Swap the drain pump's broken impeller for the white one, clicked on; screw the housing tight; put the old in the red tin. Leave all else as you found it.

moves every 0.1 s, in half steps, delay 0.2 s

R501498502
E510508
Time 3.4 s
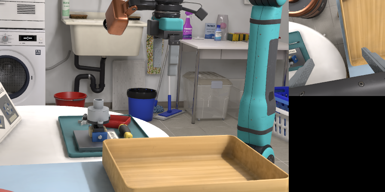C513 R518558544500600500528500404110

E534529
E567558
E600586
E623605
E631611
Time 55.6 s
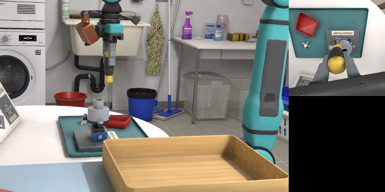C513 R477570633500600501555500417031

R500504500499354498500
R500504500499356498500
R504504499500356500500
R502504498500356500500
R502504499500356500500
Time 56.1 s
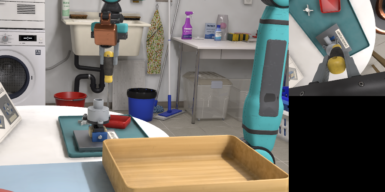C513 R476570633500600500600500503031

R502504496501354498500
R502504501498354499500
R501504499499376499500
R502504499499418498500
hold
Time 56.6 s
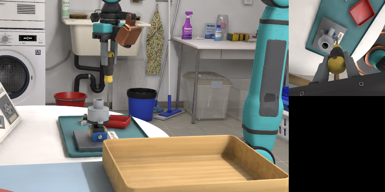C513 R477570633500600500550499587031

hold
hold
hold
R502498500
R502492500500502500500
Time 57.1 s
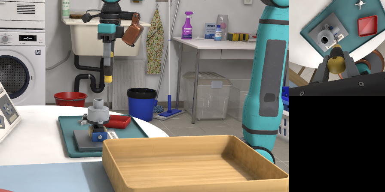C513 R476570633501600501517499599031

R502482500500516500500
R500472500500536500500
R500468500500572502500
R496468499500604502500
R493472498501628502500
R488476500500638500500
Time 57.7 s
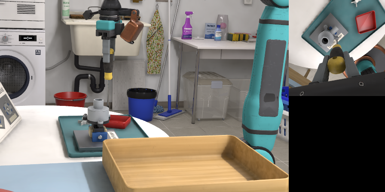C513 R476566632501600501534499594031

R486480499500640500500
R487484500499640502500
R488486501499640502500
R488484497501642502500
R484486495502644500500
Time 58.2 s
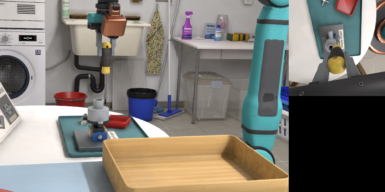C513 R474562632501600500596499528031

R483488494502646500500
R484490497500644500500
R486490496501642502500
R486492496501642501500
R486494495502644501500
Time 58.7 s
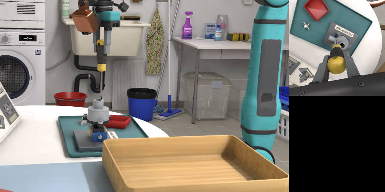C513 R470560631501600500574499433031

R486496493502644501500
R485496492502642500500
R484496494502642500500
R487498496500642502500
R487500494501642502500
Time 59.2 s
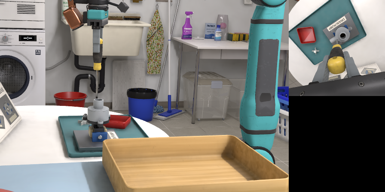C513 R467559630501600500483500402031

R487500494501642502500
R486502494500640500500
R482504495501640498500
R487508495500640500500
R487510495500642500500
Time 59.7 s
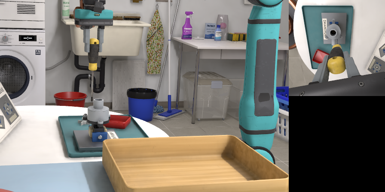C513 R464560629500600500408500462031

R486516492502644500500
R487522497500642500500
R488530497500624500500
R492534499500600500500
R497530497500564500500
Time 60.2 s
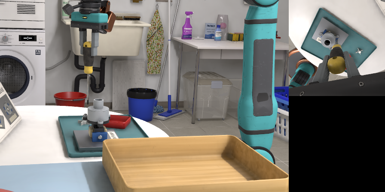C513 R460563628500600500418500558031

R498522499500536500500
hold
hold
R503500499500502500500
R503498499
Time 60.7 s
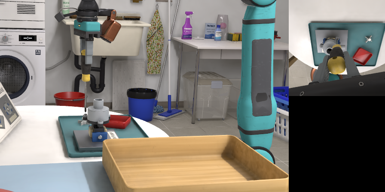C513 R459569628500600500454500589031

hold
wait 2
R502500501
R504502505499500502500
R503506504
R504508502
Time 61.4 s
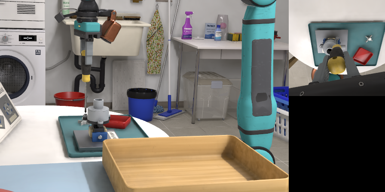C513 R459569628501600500454500589031

R502510501
R502508501500492500500
R502506501500454500500
R502506501500410500500
R502506497503374499500
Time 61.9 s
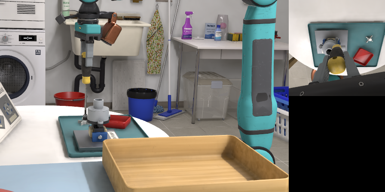C513 R459570628500600500454500589031

R504506501502360501500
R504506502501354502500
R502506503500354500500
R502506499502352499500
R502506500502352500500
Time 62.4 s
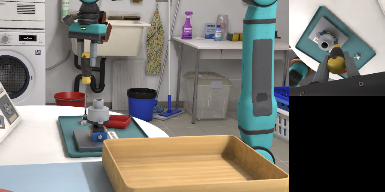C513 R460570628499600500405500530031

R502506500502352500500
R501504503500354500500
R499504502501354498500
R500504503500354500500
R500504503500352500500
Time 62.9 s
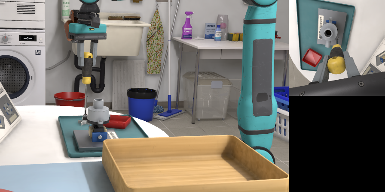C513 R459571628499600500426500433031

R501504502500352500500
R498504502500352500500
R500504498502354500500
R500504500500354500500
R501504498502354501500
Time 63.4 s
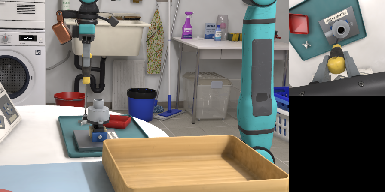C513 R459571629500600500530500405031

R500504500500352500500
R500504500500352500500
R500504500500352500500
R500504500500354500500
R500504498500354500500
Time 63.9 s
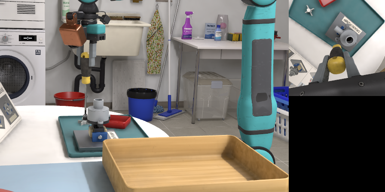C513 R459570628500600500594500467031

R500504498500354500500
R504504501499354502500
R504504500499352502500
R504504501499354502500
R500504500500386500500
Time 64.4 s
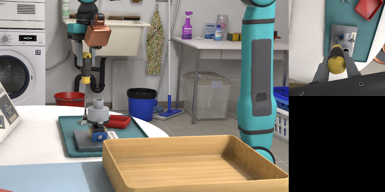C513 R459570628500600500570500571031

R501504497502430499500
hold
hold
hold
hold
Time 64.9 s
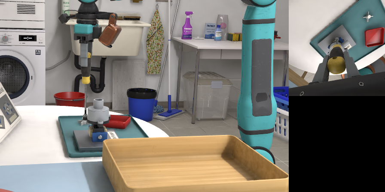C513 R459570628500600500517500599031

R502496500
R502490500500508500500
R500488500500546500500
R501488504498590500500
R501492504498624500500
R501496504498636501500
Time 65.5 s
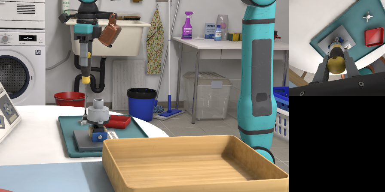C513 R459570628500600500528499596031

R501498502500640500500
R501498501500642500500
R502498501500642500500
R502496501500642500500
R502496500500642500500
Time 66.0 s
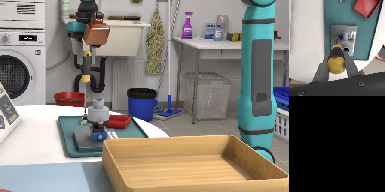C513 R459569628500600500595500532031

R506496500500642502500
R506498501500642502500
R506498500501642502500
R503498501500644500500
R500498500500644500500
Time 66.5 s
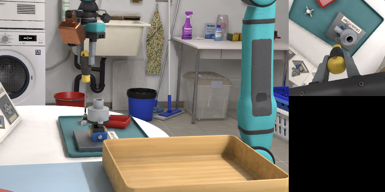C513 R459569629500600500584500445031

R502496501500644500500
R504496501500642500500
R504496501500642500500
R504498500500642500500
R504498499500642500500
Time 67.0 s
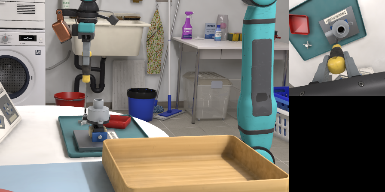C513 R459569629500600500488500401031

R504498498500642500500
R504496499500644500500
R500496497501644499500
R499496497501644498500
R503498499500640500500
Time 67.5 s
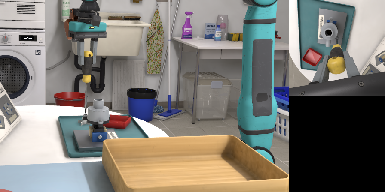C513 R460569629500600500409499458031

R502504498500606500500
R504510500
R502512500500488500500
R503508501500426500500
R503504501500384500500
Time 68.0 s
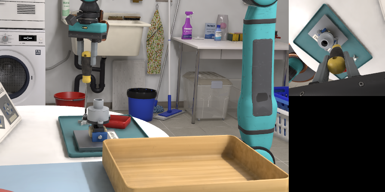C513 R460570628500600500405500531031

R502504502500364500500
R498504502500358498500
R502504502500356500500
R501504503500354500500
R502504501500354500500
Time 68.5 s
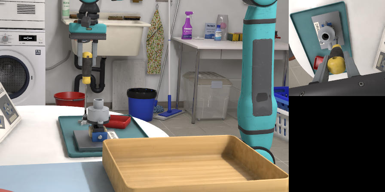C513 R459570628500600500412500453031

R501504501500354500500
R499504498502356499500
R501504502500356500500
R500504502500356500500
R502504500500354500500
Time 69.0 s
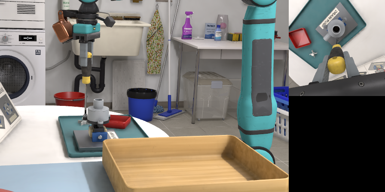C513 R459570629500600500483500401031

R500504500500354500500
R503504499502354501500
R502504501500354500500
R500504500500356500500
R501504502500356500500
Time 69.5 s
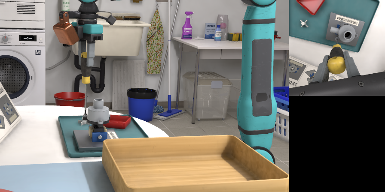C513 R459570628500600500575500433031

R501504497502356499500
R500504500500354500500
R502504496502354500500
R502504501500354500500
R503506499500354500500
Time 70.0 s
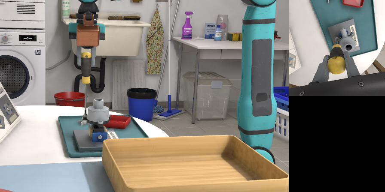C513 R459570628500600500596500528031

R503504500500356500500
R503500500500384500500
R503492501500428500500
R500488500500494500500
R504488499500560502500
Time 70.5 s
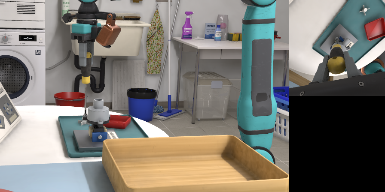C513 R459570628500600500530500596031

R502492502500608502500
R504496501501632502500
R500496500500640500500
R500496500500642500500
R502496501499642502500
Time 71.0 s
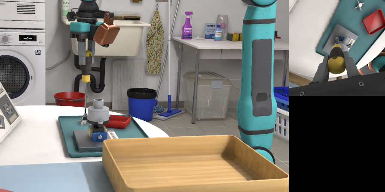C513 R459569628500600500561500579031

R503498502499642502500
R504498501499644502500
R502498504498644500500
R500498502500644500500
R501496502500642500500
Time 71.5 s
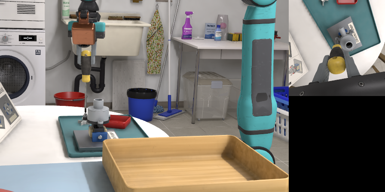C513 R459569628500600500598500480031

R503496501500642500500
R504496499501642502500
R504498498502642501500
R504498502500642500500
R502498501500642500500
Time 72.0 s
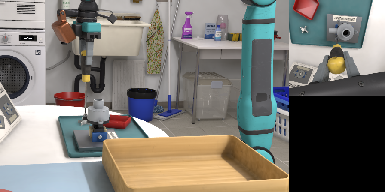C513 R459569629500600500535500406031

R502496502500644500500
R504496501500644500500
R504496501500644500500
R504498500500642500500
R504498499500642500500
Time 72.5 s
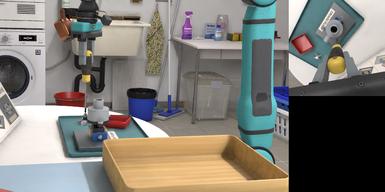C513 R459569629500600500439500421031

R501498498501642498500
R503496497500644500500
R502496498500622500500
R502498498500580500500
R502498500
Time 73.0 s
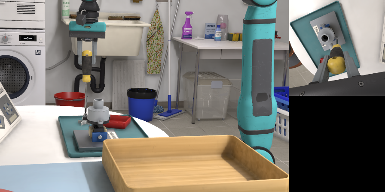C513 R459569629500600500400500499031

hold
R502496499500504500500
hold
hold
R502506499
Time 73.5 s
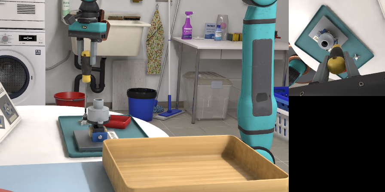C513 R459569628500600500406500534031

R502512499500492500500
R503512501500456500500
R501506502500412500500
R501504502500378500500
R500504502500362500500
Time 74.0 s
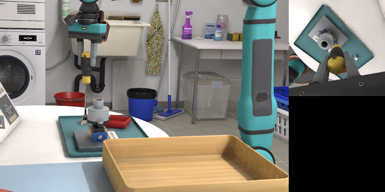C513 R460570628500600500403500523031

R500504502500358500500
R500504502500356500500
R503504499502356501500
R503504500502356501500
R504504502500356503500
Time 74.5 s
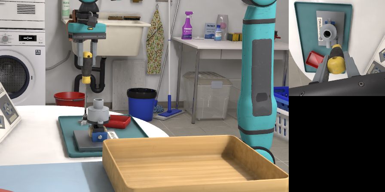C513 R459570629500600500419500441031

R501504502500356500500
R501504502500356500500
R500504502500356500500
R500504502500356500500
R500504500500356500500
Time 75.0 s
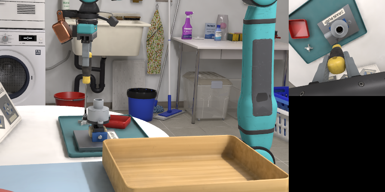C513 R459570628500600500517500401031

R500504500500356500500
R500504500500356500500
R500504500500356500500
R500504500500356500500
R501504496502356499500
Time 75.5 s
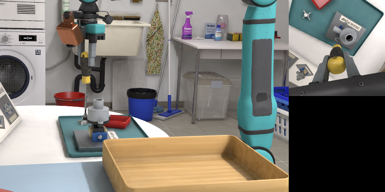C513 R459570629500600499593500462031

R502504496502356500500
R500504500500356500500
R503504499500356500500
R503504499500356500500
R504504498501358501500
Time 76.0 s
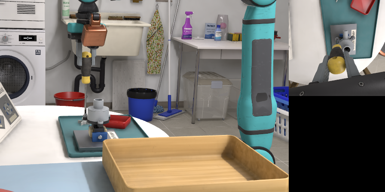C513 R459570628500600500581500559031

R503498500500392500500
R501490502
R502488499500510500500
R500488502500572500500
R504492501500616502500
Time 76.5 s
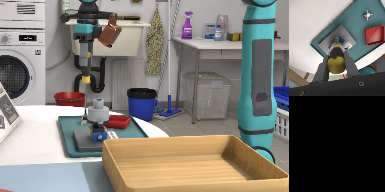C513 R459570628500600500519500598031

R501496502500634500500
R500498500500640500500
R501498502498642501500
R503498502499642502500
R505496503499642502500
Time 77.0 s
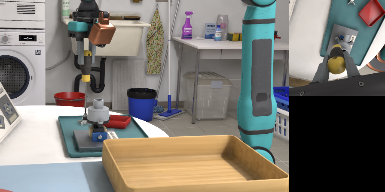C513 R459569628500600500578500562031

R502496501500642500500
R502496500500642500500
R500498500500644500500
R503498501500644500500
R501498502500644500500
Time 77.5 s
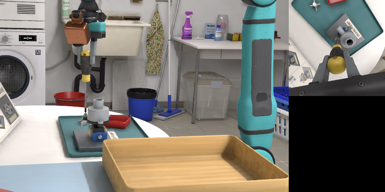C513 R459569628500600500594500467031

R503496503500642500500
R503496500502642501500
R504496500502642501500
R505498497502642500500
R504498500500642500500
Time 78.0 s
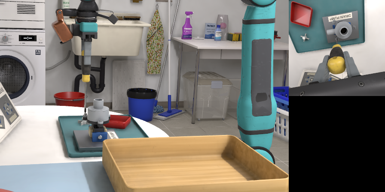C513 R459569629500600500522500402031

R504498499500642500500
R503496501500644500500
R503496501500644500500
R503496500500644500500
R503498499500642500500
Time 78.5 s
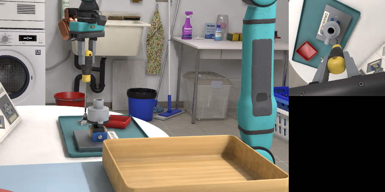C513 R459569629500600500429500430031

R503498499500642500500
R504502499500614500500
R504510498500572500500
R504512499500504500500
R502508499500438500500
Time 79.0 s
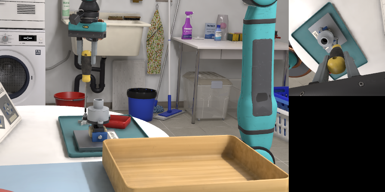C513 R459569628500600500402500521031

R503504501500390500500
R498504502500366498500
R498504502500358498500
R502504502500356500500
R500504500500354500500
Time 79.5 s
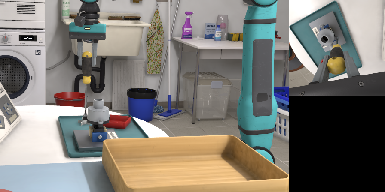C513 R459570629500600500403500476031

R500504500500354500500
R501504501500354500500
R501504502500354500500
R502504499500356500500
R502504500500356500500
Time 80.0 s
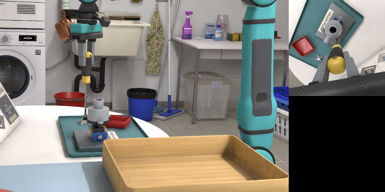C513 R459570629500600500460500408031

R502504500500356500500
R502504500500354500500
R502504501500354500500
R500504500501354498500
R501504499501354499500
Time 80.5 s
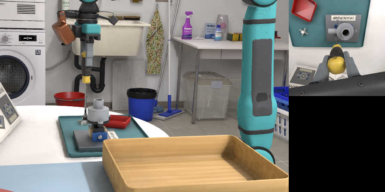C513 R459570629499600500556500417031

R502504499502354499500
R503504501500356500500
R500504500500356498500
R500504500500356498500
R500504498502354499500
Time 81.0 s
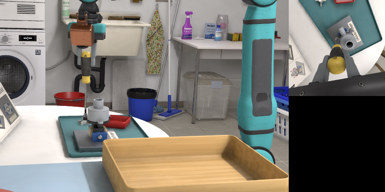C513 R459570628499600500600501504031

R504504497502354501500
R503504500500354500500
R503504500500376500500
R503504501500418500500
hold
